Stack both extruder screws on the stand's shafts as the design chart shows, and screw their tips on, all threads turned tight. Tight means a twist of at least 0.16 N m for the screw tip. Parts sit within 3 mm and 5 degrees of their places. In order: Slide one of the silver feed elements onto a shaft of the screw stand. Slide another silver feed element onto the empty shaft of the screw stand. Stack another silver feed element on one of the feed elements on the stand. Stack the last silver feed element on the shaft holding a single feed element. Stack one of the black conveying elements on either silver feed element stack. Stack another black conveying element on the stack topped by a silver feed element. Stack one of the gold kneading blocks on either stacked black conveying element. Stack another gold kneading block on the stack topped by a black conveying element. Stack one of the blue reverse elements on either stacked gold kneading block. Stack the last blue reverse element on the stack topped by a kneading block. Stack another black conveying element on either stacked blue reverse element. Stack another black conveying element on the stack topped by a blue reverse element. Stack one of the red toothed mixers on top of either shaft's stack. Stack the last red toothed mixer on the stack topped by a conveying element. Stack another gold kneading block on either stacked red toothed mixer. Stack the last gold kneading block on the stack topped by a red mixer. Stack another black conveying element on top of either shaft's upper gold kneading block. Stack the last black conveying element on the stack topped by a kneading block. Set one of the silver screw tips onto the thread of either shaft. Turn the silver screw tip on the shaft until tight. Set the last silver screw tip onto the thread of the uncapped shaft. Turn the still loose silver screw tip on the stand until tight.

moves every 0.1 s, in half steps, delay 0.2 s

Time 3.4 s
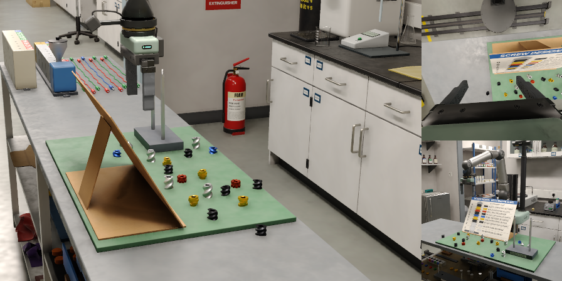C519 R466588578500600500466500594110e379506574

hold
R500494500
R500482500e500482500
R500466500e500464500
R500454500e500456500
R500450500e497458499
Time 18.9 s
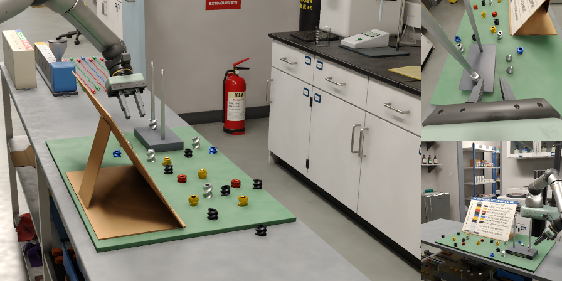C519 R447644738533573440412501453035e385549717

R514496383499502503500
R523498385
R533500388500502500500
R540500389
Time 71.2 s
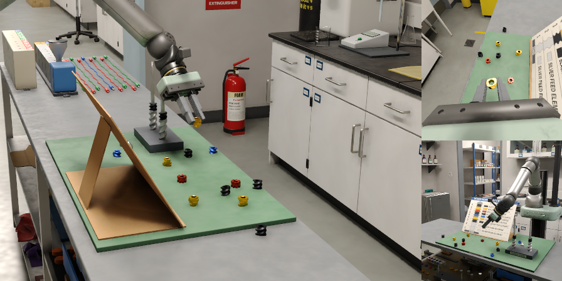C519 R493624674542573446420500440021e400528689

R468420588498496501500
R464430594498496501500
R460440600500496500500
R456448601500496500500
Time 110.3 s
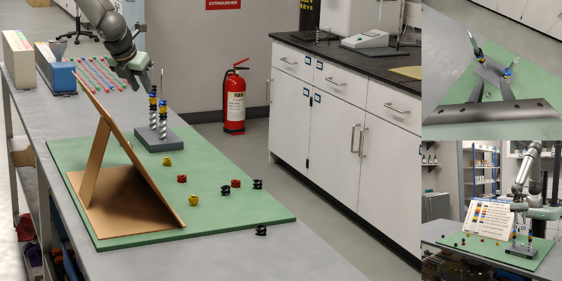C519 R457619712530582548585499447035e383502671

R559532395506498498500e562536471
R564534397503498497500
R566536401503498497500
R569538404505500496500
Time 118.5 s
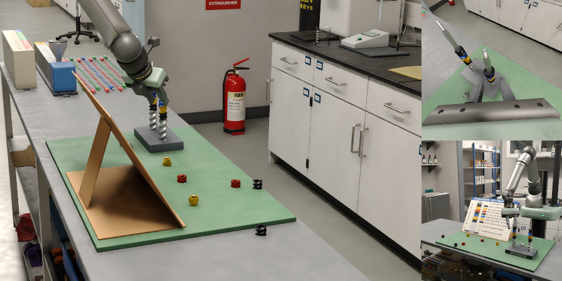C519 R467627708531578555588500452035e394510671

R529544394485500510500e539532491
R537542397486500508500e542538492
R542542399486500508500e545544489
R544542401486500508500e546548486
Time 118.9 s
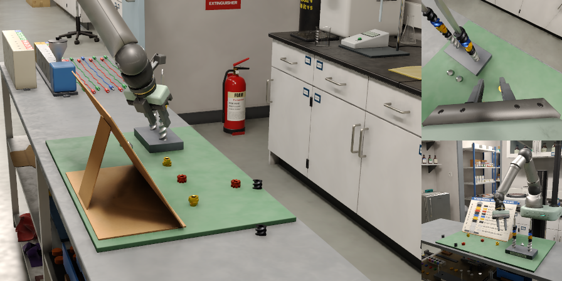C519 R471636685525585545587500451035e402517668

R545538407486502508500e543550485
R540534415487502505500e537548485
R532526435491500504500
R523518456494500502500
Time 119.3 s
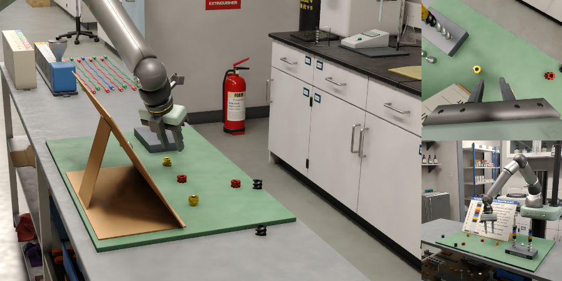C519 R481645664520591536587500450035e411527665

R511508478496500501500
R503502492
hold
hold
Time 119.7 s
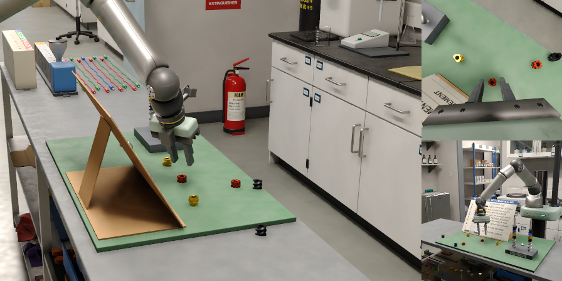C519 R485648656519593533587500451035e414531663

R498512501
R498524501
R498534501
R501536502
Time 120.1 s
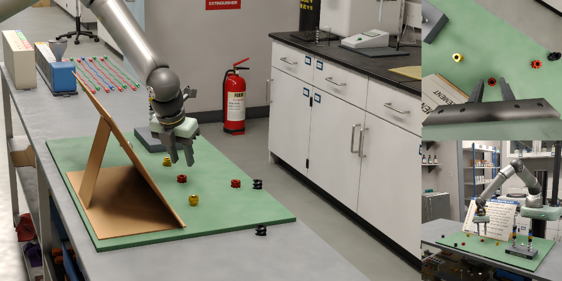C519 R485650656519593532587500451035e415533663

R500534500
R500526500
R500514500
R500508500500500500465
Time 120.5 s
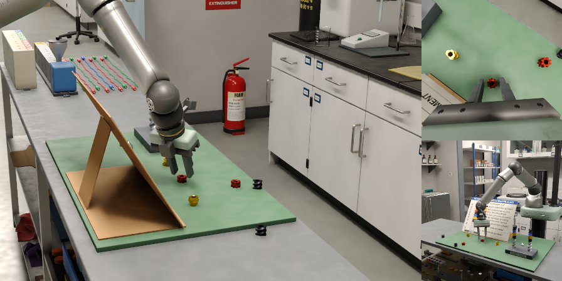C519 R485657656519593532587500451035e418537662

R500504500
hold
hold
R498498501
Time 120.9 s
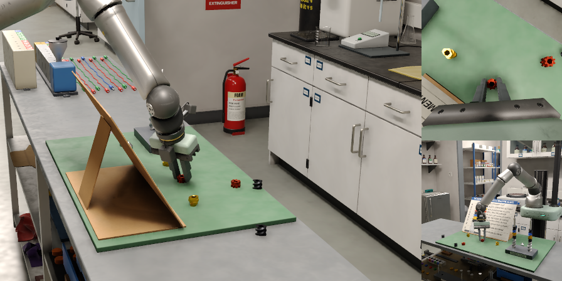C519 R485659656519593532587500451022e418538662

R498484501
R497462503
R490438513
R481418527
R468410545
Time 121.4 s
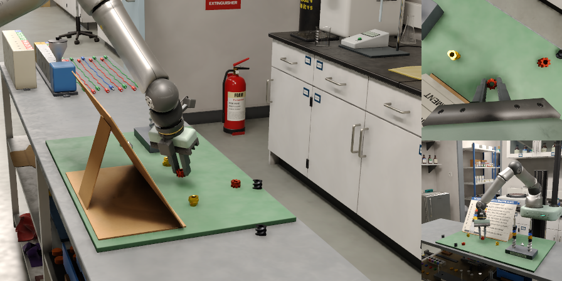C519 R484651657519593532587500451022e414532663

R457412560e434428539
R450420574e428434541
R448428581501498502500e427440538
R449436587
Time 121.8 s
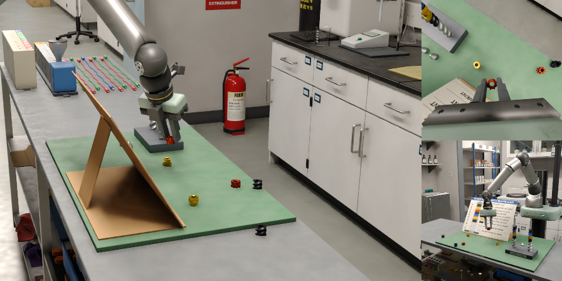C519 R477634667519593532587499450022e404520668

R449442593500498500500
R452446596
R457450599
R463452603501498502500
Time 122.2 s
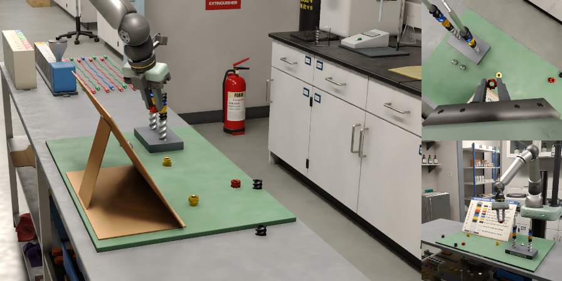C519 R464618690519593533587499451022e384505677

R469452607
R481452609
R490456611
R501458611e475514546
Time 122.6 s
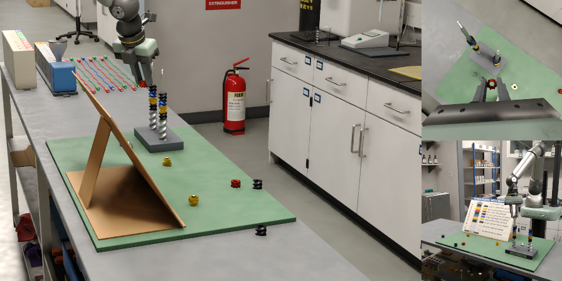C519 R457608713518593533588500452022e373502684

R509460604500498500500
R514468585
R515476561
R508488531
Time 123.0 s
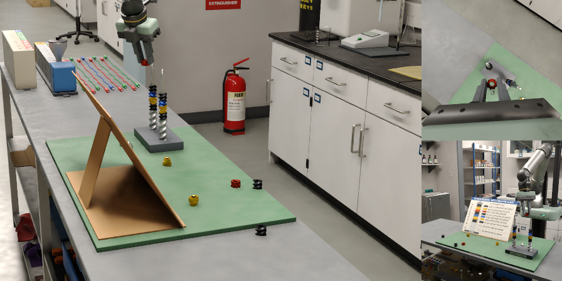C519 R458600733517593533588500453022e369505691

hold
hold
hold
hold
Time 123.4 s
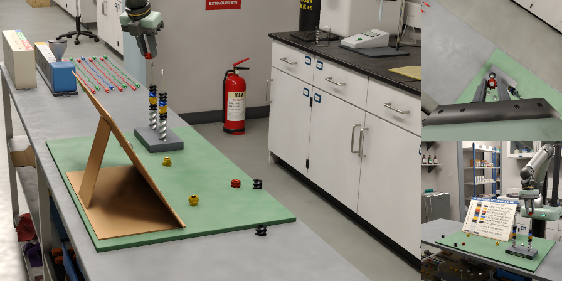C519 R459598739517593533588500453022e370507694

R500500500
R504502505
R509504516500498500500
R510508520
R508512514
R505516507
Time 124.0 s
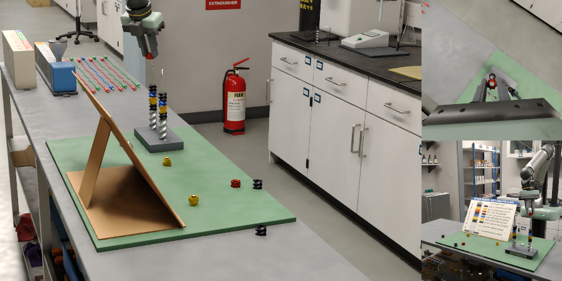C519 R460599741517593533589500454022e371509696

R503522503
R501528502
R500532500
R500538500
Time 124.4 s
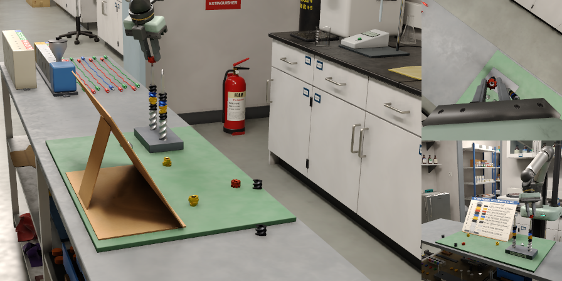C519 R461603742517593533589500454022e373511697

R500548500
R500552500
R500546500
R500532500
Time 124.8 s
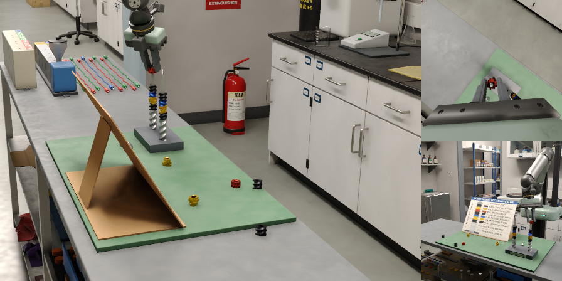C519 R461612742517593533589500454022e376514699

R500516500
R500506500500498500513
hold
hold
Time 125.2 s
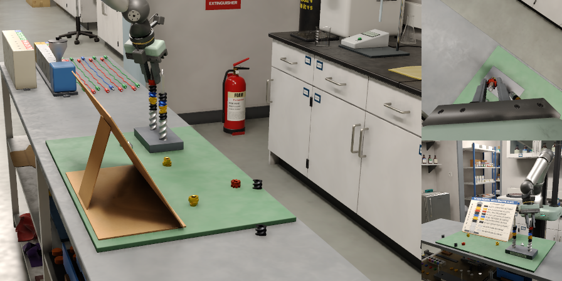C519 R461618742517593533589500454022e378516700

hold
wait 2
R488490481
R477480459
R470474430502500499500
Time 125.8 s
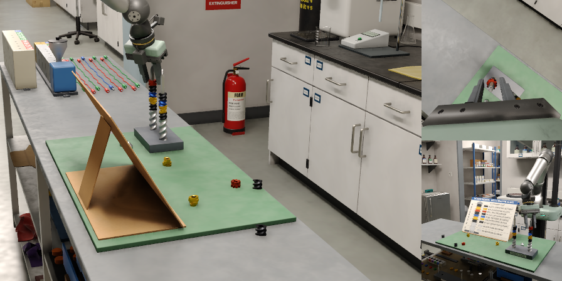C519 R461618742517593533589500455035e377515699

R472480408501498497500
R485492392504498499500e497460443
R504506385504496499500
R525520385504496499500
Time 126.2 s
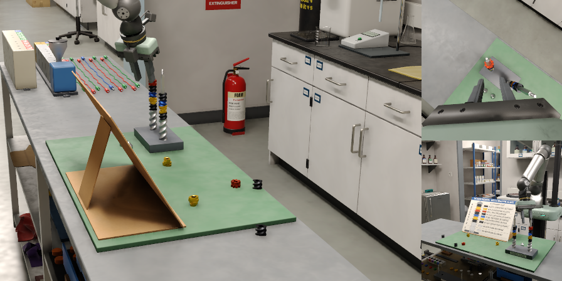C519 R456614728518592534589499455035e374507691

R541530391506496498500
R553536399506496498500
R563540404506494498500
R572542409506494498500
